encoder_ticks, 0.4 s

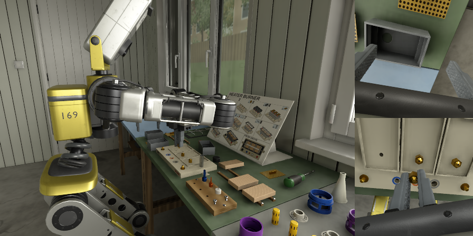R joints 81 16 -87 112 82 -94 -106, 334 1 79, 1 0 -100, 35 -94 0, 13. L joints 96 91 -106 132 -97 83 -47, 289 346 62, 0 0 -100, -100 -2 0, 110. Torso joints 301. Base. Camera -6 -779 398, 38 89 -23, 92 -39 -1
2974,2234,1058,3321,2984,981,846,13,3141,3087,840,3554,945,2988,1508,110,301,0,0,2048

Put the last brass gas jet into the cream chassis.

2972,2110,1027,3179,2972,1017,403,8,3141,3087,840,3554,945,2988,1508,110,301,0,0,2048
